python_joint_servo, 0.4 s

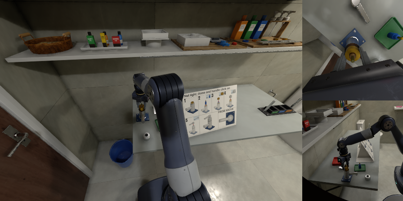R joints -9 44 63 0 74 -141, 596 84 122, -1 0 -100, -50 -87 0, 41. Torso joints 492. Base. Head -12 40. Camera 25 136 667, 74 -16 -65, -21 -98 0
arm.servo_j([-0.152, 0.764, 1.098, 0.004, 1.288, -2.469])
arm.gripper.move(0.041)
torso.move(0.492)
base.move(0.000, 0.000, 0.000)
head.move(-0.210, 0.705)

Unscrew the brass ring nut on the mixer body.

arm.servo_j([-0.152, 0.764, 1.089, 0.003, 1.298, -2.469])
arm.gripper.move(0.056)
head.move(-0.212, 0.705)
